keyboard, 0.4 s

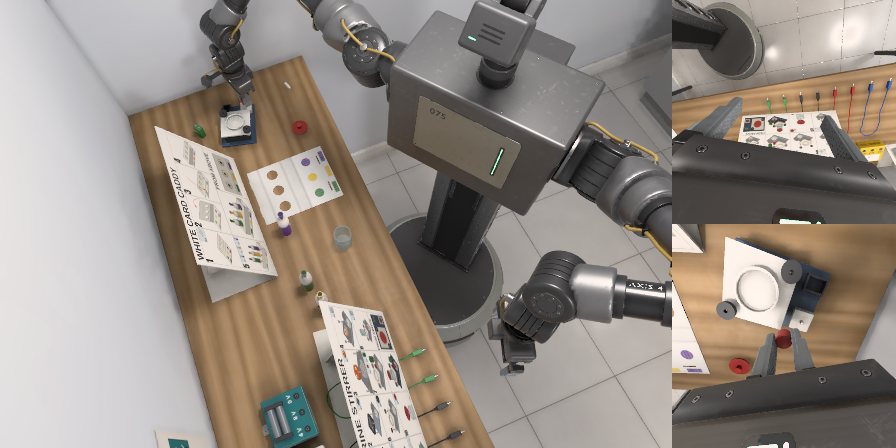R -356 1244 1001, 1 100 0, -61 1 80, 21. L 265 1011 206, 0 100 0, -2 0 -100, 110. Base. Camera 1338, -5 91 42, 100 6 0

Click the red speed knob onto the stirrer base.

R> a11 f29 w21 q11 x21
